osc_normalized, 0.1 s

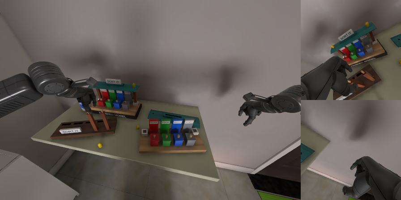R 498 -465 120, 0 0 -100, 95 -31 0, 37, tips 15 11 124, 15 83 126, 6 43 74, -10 40 66, -21 39 59. L 483 291 190, 0 0 -100, -99 -13 0, 23, tips 15 -21 124, 15 -73 126, 6 -43 74, -10 -40 66, -21 -39 59. Base. Camera 120 2 499, 81 2 -58, 3 -100 0

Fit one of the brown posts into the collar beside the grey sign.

[0.000, 0.000, 0.000, 0.000, 0.000, 0.000, 0.23, 0.000, 0.000, 0.000, 0.000, 0.000, 0.000, 0.000, 0.000, 0.000, 0.000, 0.000, 0.000, 0.000, 0.000, 0.000, 0.002, 0.059, -0.032, 0.000, 0.000, 0.000, 0.54, 0.000, 0.000, 0.000, 0.000, 0.000, 0.000, 0.000, 0.000, 0.000, 0.000, 0.000, 0.000, 0.000, 0.000, 0.000, 0.000, 0.000, 0.000]
